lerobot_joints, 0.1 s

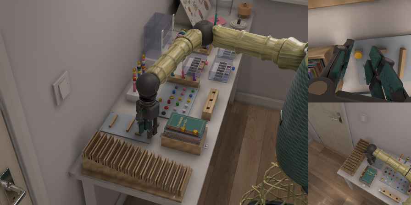R joints 84 29 93 105 -95 -92 15, 689 20 60, -1 0 -100, 88 -48 -1, 33. Torso joints 566. Base. Camera 425 1061 1091, 17 -75 -64, -97 -23 1
{"j1.pos": 83.5, "j2.pos": 28.5, "j3.pos": 93.1, "j4.pos": 105.0, "j5.pos": -94.8, "j6.pos": -91.7, "j7.pos": 14.9, "grip.pos": 30, "t1.pos": 565.9, "forward.pos": 0.0, "left.pos": 0.0, "turn_left.pos": 0.0}

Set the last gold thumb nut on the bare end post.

{"j1.pos": 83.0, "j2.pos": 28.5, "j3.pos": 91.9, "j4.pos": 104.9, "j5.pos": -96.0, "j6.pos": -90.3, "j7.pos": 15.0, "grip.pos": 22, "t1.pos": 565.9, "forward.pos": -0.1, "left.pos": -0.1, "turn_left.pos": 0.0}
